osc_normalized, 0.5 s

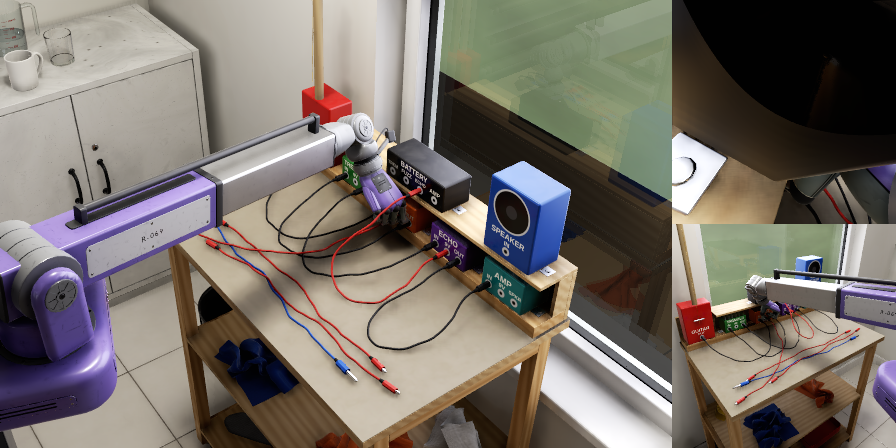R 775 325 886, 9 16 -98, 31 -94 -13, 0, tips 14 37 105, 20 56 104, 7 33 70, -7 29 65, -17 31 57. Base. Camera 221 -1122 2053, 22 76 -61, 96 -28 0

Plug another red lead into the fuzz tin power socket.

[-0.063, -0.025, 0.030, 0.000, 0.000, 0.000, 0.87, 0.008, -0.058, -0.001, -0.008, 0.065, 0.009, 0.000, 0.005, 0.028, 0.003, 0.000, 0.016, -0.003, -0.004, 0.020, 0.002, 0.001, 0.000]
